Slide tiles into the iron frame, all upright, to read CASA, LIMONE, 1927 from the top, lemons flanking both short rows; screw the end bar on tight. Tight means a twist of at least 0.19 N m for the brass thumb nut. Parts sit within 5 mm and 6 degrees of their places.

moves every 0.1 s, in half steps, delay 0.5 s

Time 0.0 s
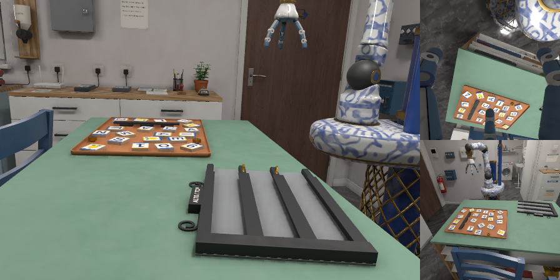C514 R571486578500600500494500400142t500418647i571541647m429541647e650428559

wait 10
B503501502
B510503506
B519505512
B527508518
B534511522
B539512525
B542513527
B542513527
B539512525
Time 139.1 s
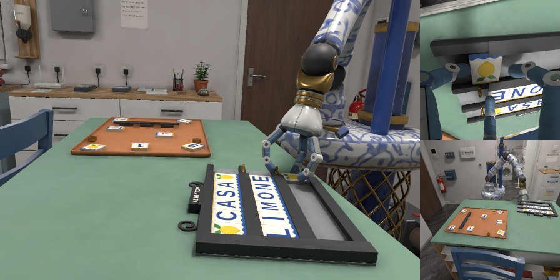C514 R546560417478596481449472419062t500461641i533519641m466519641e598447479

Rt500499502
R500498500t500501500i499499498m502499498
R500484500t500504499i496497499m505497499
R496470502500498500500t500507498i493496498m507496498
R480464514502490500500t500506497i493496498m507496498
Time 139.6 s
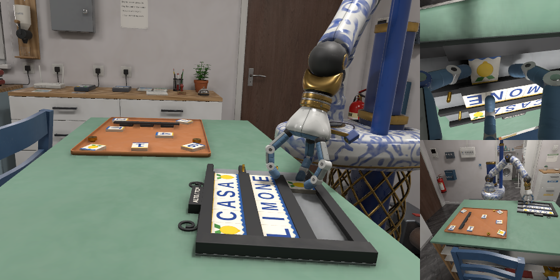C514 R546560407478596481449472419061t500462639i533519641m466519641e599453472

R459464529504478500500t500505498i494497498m506497498
R435478547506464502500t500497501i502502500m497502500
R415492558506454502500t500495501i506504500m494504500
R409500562506450502500
R409502564506450502500i504502500m496502500
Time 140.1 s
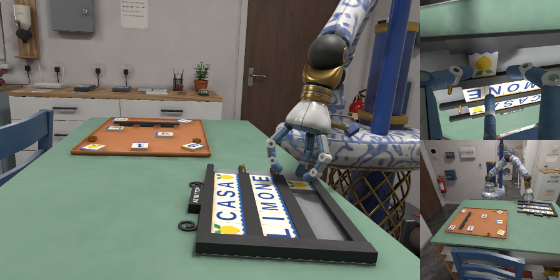C514 R545556407479596480450472418051t500466639i529516639m471516639e599451474

R409500564504450504500
R407500564504448504500
R407500564502448504500e429510537
R409500564502448504500
R409500562502450504500
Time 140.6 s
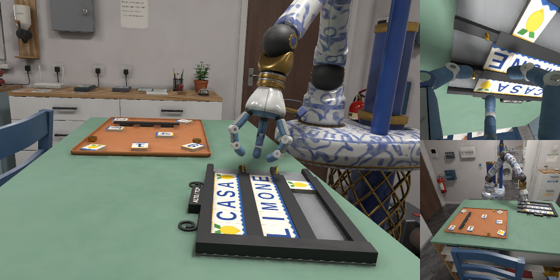C514 R524552421484596478486476404056t500464638i531518638m469518638e582446483

R407500564500448506500
R409502564500448506500
R407500564500450506500
R407500562498450506500
R407500564496450506500
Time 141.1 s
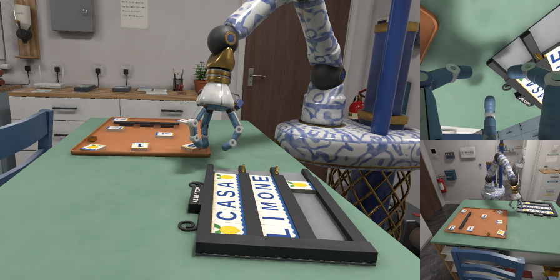C514 R499552439492597476534480408058t500463638i532518638m468518638e562448494

R407502564496450508500
R409506562496450508500
R427518551496460506500
R449528535496472506500
R476520518498486504500
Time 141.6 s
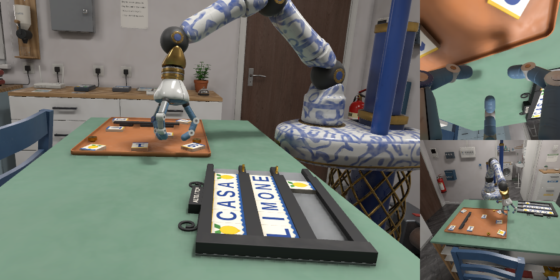C514 R473552456500596473574482435058t500463638i532518638m468518638e542458505

R492508506
hold
hold
hold
hold
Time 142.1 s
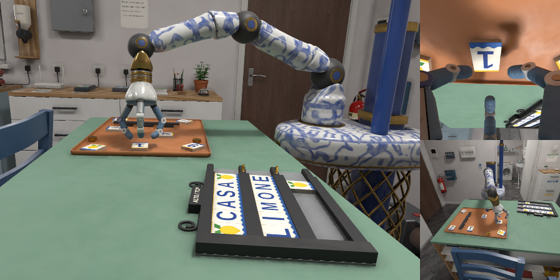C514 R454557470506596471593485467058t500463638i532518638m468518638e527478514

R500498498
hold
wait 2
R498514500500502500500
R496530500500504500500
R498532500
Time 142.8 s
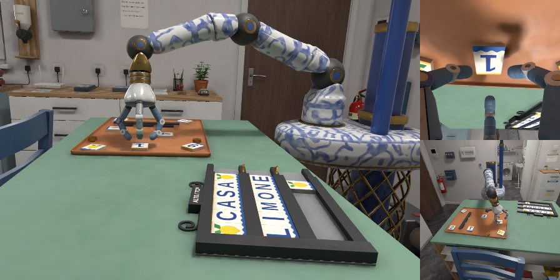C514 R454557470505596471593485467058t500463638i532518638m468518638e526479514

R500524500t500502498i498498497m503499497
R500514500t500505494i496497494m504497494
R502510500m504498495
R502508498t500503497i500501500m504498497
R500506498t500499503i498499500m501500500
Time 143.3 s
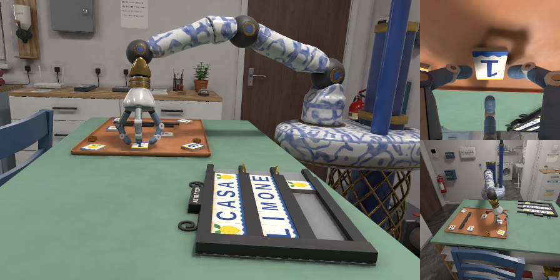C514 R453561470505596471593485466058t500463638i532518638m468518638e525481514

Rt500501504i495496500m504498500
R500502500i494495499
R502496498t500503500i493495496m505497497
R506484496500502500500t500504497i494495496
R524464488502512498500e524452488
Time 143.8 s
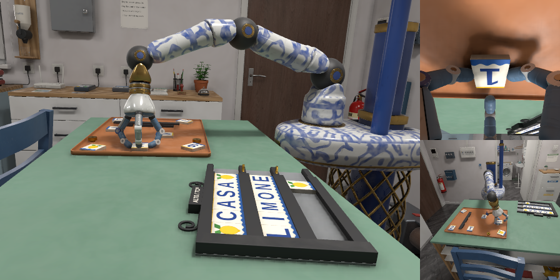C514 R453564469504596471593485466050t500467633i529518634m473516633e525482513

R546448479504524498500i497495498
R575458465508540496500
R595480458510552496500
R605492452510554496500t500504499i498494498
R607496450508556496500
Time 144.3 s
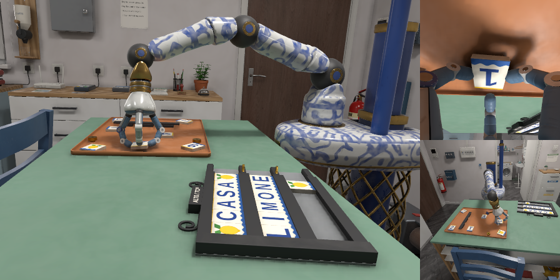C514 R454562469504596472592486464044t500467635i526517633m478513631e525481513

R607500452508558498500
R605500452508556500500
R605500452506556500500e589468446
R603500452504556500500
R603498450502556502500
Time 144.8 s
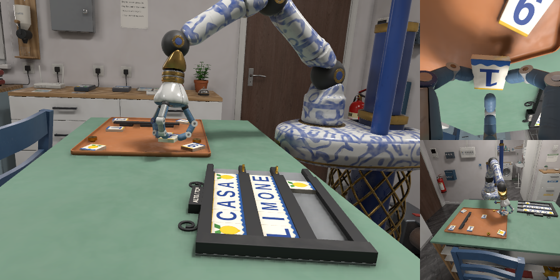C514 R474555460496597477572487432044t500467634i526517633m478513630e543457505

R605498452502558504500
R605498452502558506500
R603498450500556506500
R605500450498558508500e603510458
R601502454498554508500e601516462
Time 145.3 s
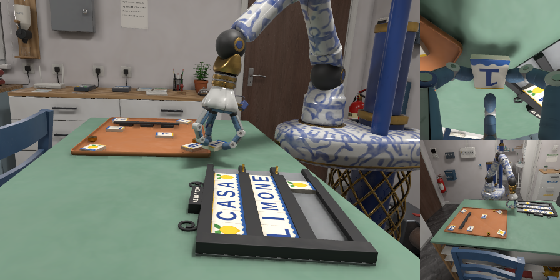C514 R506555445485598487520491402044t500467634i527516633m478513630e567446493

R585506462496544508500
R559510471496532506500
R530508487500518504500
R510502496
hold
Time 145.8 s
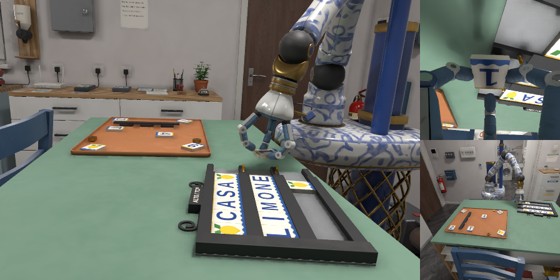C514 R535555432474597497467489406044t500467634i527516633m478513630e593445482

hold
R498516500500496494500
R498534498500494492500
R498534498
R502526500500498498500
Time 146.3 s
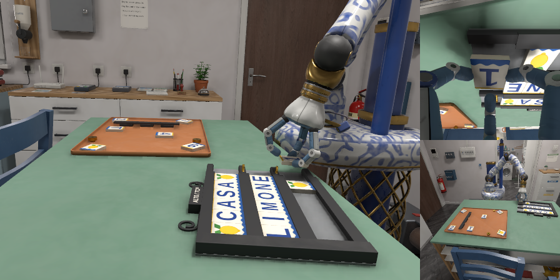C514 R546556427470595502449485415044t500467634i527516633m478513630e607449477

R502516502
R500510502t500503498i498496498
R500502500t500501500i499499500
Rt500499501i500500501
R500494500496500500500t500498502i501500502m499501500
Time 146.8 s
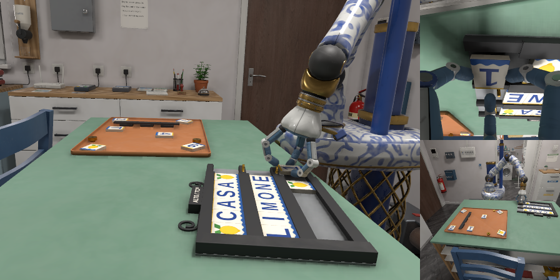C514 R545562427474596501451488414044t500467634i527516633m478513630e604451475

R502490502490500498500t500498502i502501503m498501500
R502488502484502496500t500498503i502501503m497502500
R500488504480502496500t500496505i505503507m493504507
R500488504476502496500i504502505m491505510
R500490502478502496500t500497503m492504509
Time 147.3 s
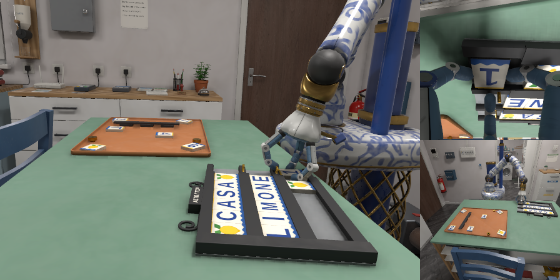C514 R545564427474597501451487414046t500466635i528517634m478513630e603451474

R500494482486502496500t500499501m495503505
R499496458t500498501
R499498434t500501500
R499498422t500502498
R497500428
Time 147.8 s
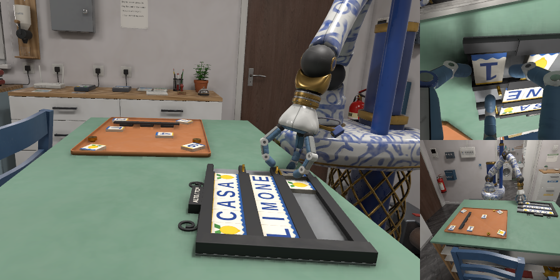C514 R546561427477596484449474418059t500461641i533520641m470518638e599445481

R497500444
R499498468
hold
Rt500500501
hold
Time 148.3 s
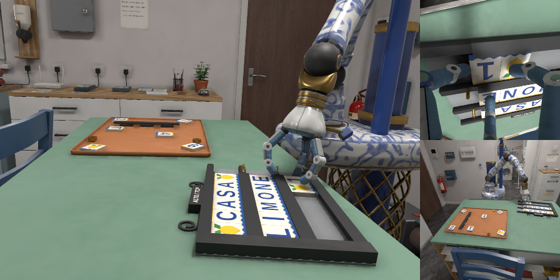C514 R546560412479596481448472419062t500461641i534520641m467520641e597449477

hold
hold
hold
R500500502
hold
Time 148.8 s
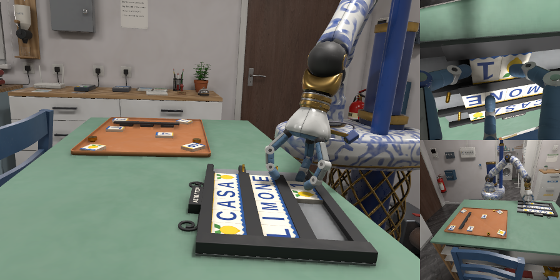C514 R546560406479596480448472419062t500461640i534520641m467520641e597453473

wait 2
R500486500t500502499i498498499m502499499e508496502
R496470504500498500500t500508498i491494497m509494497e508488510
R484460520502492502500t500502499i498498500m502499500
R467460539504484502500t500507498i491495497m509495497
R449476563504476502500t500510495i486492494m513492494
R433492581506468504500t500513495i484491492m516491492
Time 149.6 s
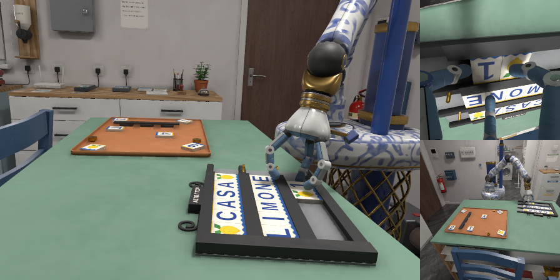C514 R546560407479596480448472419062t500461641i534520641m467520641e597452473

R426500587506466506500t500493501i508504501m492504501
R424502591506466506500
R424500591506466506500
R424500591508464506500i507504501m493504501
R424500589508464506500
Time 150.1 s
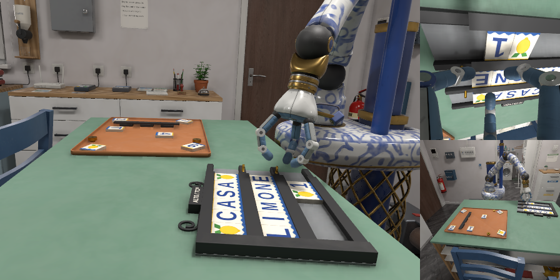C514 R538552415479596480459473413041t500470638i524514638m476514638e593446480

R424502589506466506500
R426502587506466506500e453500543
R426500587506466506500e455504543
R424502587506466506500e453506545
R426506589504466508500e451510545
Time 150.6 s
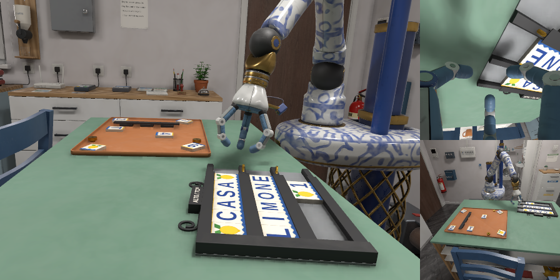C514 R517552439480596478491476403056t500464639i531518639m469518638e577440494

R441518571504472506500e453514537
R459526549504480504500e460518523
R478520526
R494506508500498502500
hold
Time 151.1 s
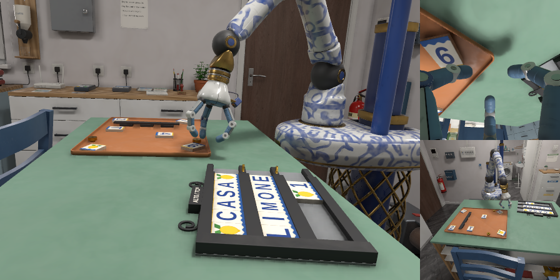C514 R497553464482596478524482405058t500463639i532518639m468518638e563441507

hold
R504516500500502500500
R506530500
R504532500500502500500
R502524500t500502498i498499497m502499497
